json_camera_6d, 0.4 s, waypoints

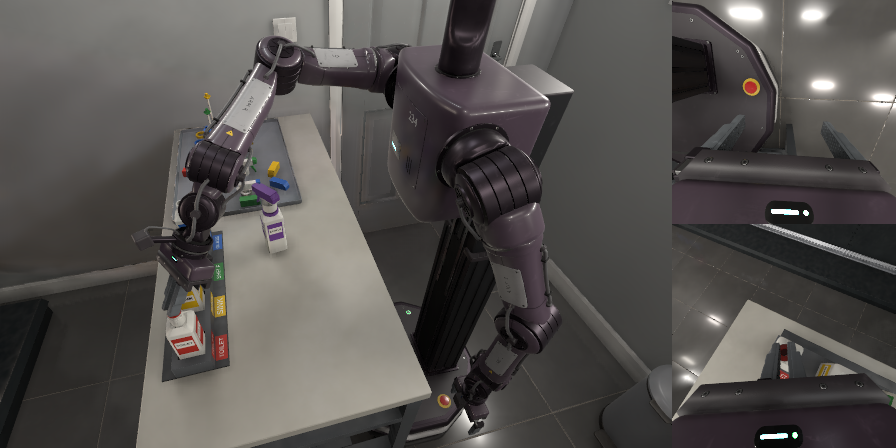R -310 156 695, -38 88 27, -72 -47 51, 10. L 386 564 1117, 1 72 70, 20 68 -71, 110. Base. Camera 1625, 0 -72 -69
{"right": {"position": [-0.310, 0.156, 0.695], "rotation": [-0.575, -0.001, -0.818, -0.723, -0.467, 0.509], "gripper": 0.010}, "left": {"position": [0.386, 0.564, 1.117], "rotation": [0.979, -0.150, 0.136, 0.202, 0.679, -0.706], "gripper": 0.110}, "base": [0.000, 0.000, 0.000]}

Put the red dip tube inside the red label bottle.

{"right": {"position": [-0.312, 0.155, 0.696], "rotation": [-0.575, 0.000, -0.818, -0.724, -0.467, 0.508], "gripper": 0.000}, "left": {"position": [0.386, 0.565, 1.117], "rotation": [0.979, -0.150, 0.135, 0.202, 0.678, -0.707], "gripper": 0.110}, "base": [0.000, 0.000, 0.000]}
